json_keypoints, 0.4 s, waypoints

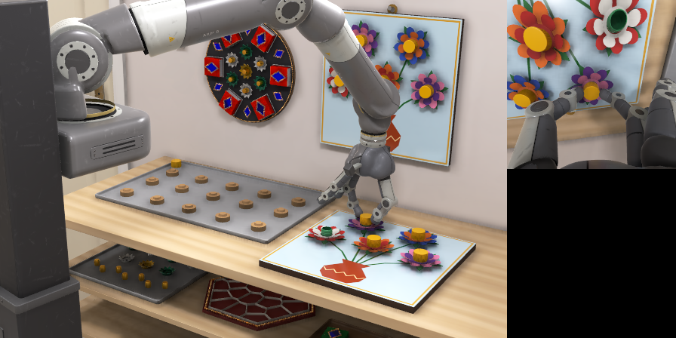R 705 -196 859, 4 5 -100, 1 100 5, 27, tips 0 -26 176, 30 115 165, 0 24 178, -30 111 167. Base. Camera -680 -1134 1527, 69 65 -32, 69 -72 1
{"arm": {"points": [699.8, -202.3, 978.5, 704.8, -219.2, 857.5, 705.3, -172.6, 860.0], "thumb": [0.0, -26.0, 175.9], "index": [30.3, 114.9, 165.3], "middle": [0.0, 24.1, 177.8], "ring": [-30.3, 111.3, 167.3]}, "base": [0.0, 0.0, 0.000]}

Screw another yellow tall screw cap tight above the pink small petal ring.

{"arm": {"points": [704.8, -200.8, 978.4, 701.1, -210.4, 857.7, 711.2, -179.9, 859.3], "thumb": [0.0, -22.6, 175.0], "index": [30.3, 117.4, 163.9], "middle": [0.0, 19.4, 176.3], "ring": [-30.3, 111.0, 167.5]}}
